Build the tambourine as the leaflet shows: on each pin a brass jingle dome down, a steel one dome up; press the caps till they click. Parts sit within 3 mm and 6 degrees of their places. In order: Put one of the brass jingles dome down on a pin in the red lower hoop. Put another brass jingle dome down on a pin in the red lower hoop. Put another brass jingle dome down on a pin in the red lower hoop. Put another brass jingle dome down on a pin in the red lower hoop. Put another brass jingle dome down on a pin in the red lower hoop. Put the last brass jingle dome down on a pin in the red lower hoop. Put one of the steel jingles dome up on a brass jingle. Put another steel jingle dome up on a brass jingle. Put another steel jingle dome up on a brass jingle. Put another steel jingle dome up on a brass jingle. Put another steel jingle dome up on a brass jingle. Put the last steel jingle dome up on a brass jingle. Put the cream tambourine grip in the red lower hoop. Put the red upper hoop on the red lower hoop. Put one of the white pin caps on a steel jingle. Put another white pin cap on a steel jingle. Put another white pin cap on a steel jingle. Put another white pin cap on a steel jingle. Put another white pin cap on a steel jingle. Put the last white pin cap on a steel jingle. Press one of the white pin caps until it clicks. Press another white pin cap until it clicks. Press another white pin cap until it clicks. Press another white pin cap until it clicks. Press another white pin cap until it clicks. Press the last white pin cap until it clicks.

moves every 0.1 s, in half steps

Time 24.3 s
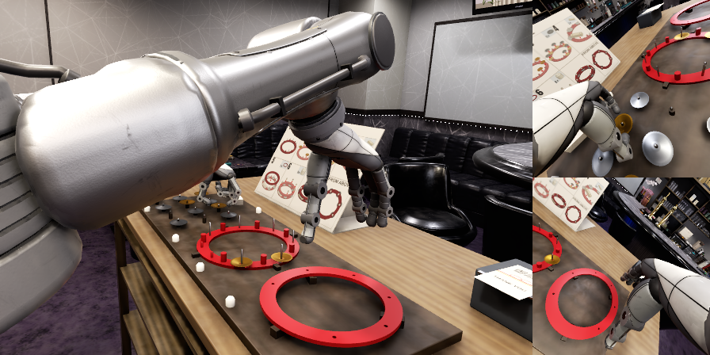C514 R525546378500600500580500560104t509490633i525612635m507613635r489613631e464514288 L469584512499599486400500506026t515479622i517420623m507453580r489457571e362516551

L500500503t501493500i501507500
Lt501490500i501510500
Lt500498500i500502500
Lt500496499i500503499m500500498r500500498
Lt501494498i501506498m500500496r500500497
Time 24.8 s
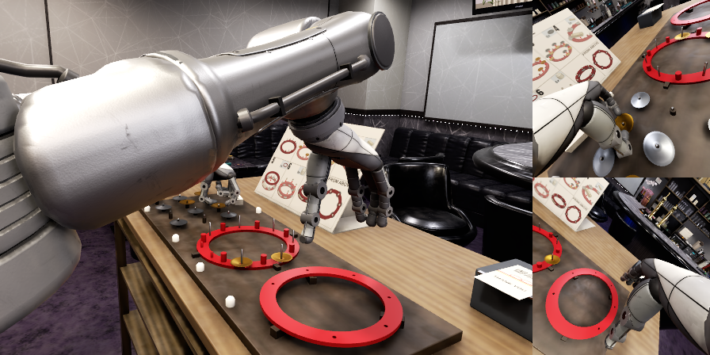C514 R525546378500600500580500560104t509490633i525612635m507613635r489613631e464514288 L469584512499599486400500506018t516474622i517426623m507453579r489457570e362516551

Lt501493498r500500497
Lt501493499m500500497r500500497
Lt501493499m500500497r500500497
Lt501493499m500500497r500500497
Lt501493499m500500497r500499497
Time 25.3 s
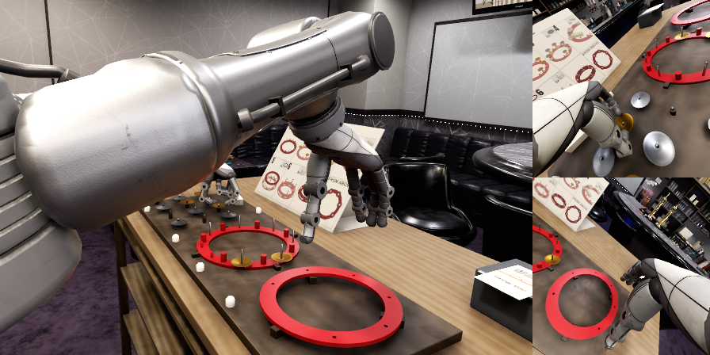C514 R525546378500600500580500560104t509490633i525612635m507613635r489613631e464514288 L469584512499599486400500506018t516473622i517426623m507453574r489457565e362516551

L497498500t501493499m500500497r500499497
L497494500
L497490500t500493498i501506498m500500497r500499497
L499484498
L500474497t501493498i501507498m500499497r500499498
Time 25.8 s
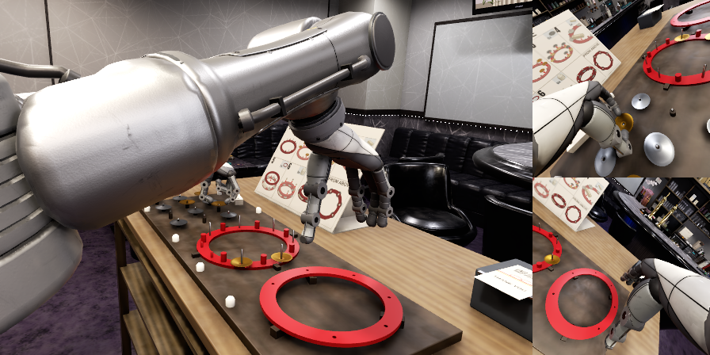C514 R525546378500600500580500560104t509490633i525612635m507613635r489613631e464514288 L469582512499599486400500506017t516473622i517426624m507453569r489455561e362515551

L504466495
L516460478
L532460459e547482486
L552468438
L562484426
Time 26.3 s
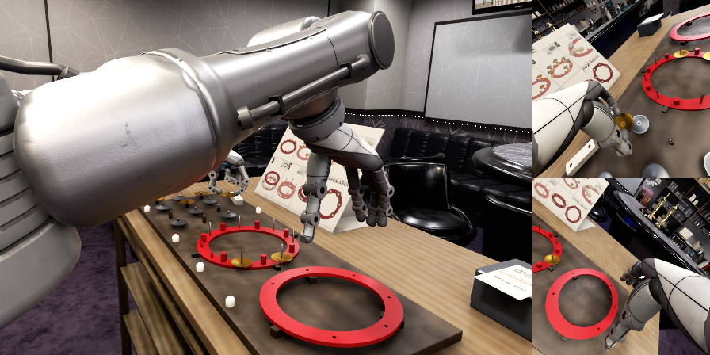C514 R525546378500600500580500560104t509490633i525612635m507613635r489613631e464513288 L477574502499599486400500506018t516473622i517426624m507452568r489454560e369511549

L568494419
L568496419
L566498420e587506457
L566498420e588510451
L566496420e586508445
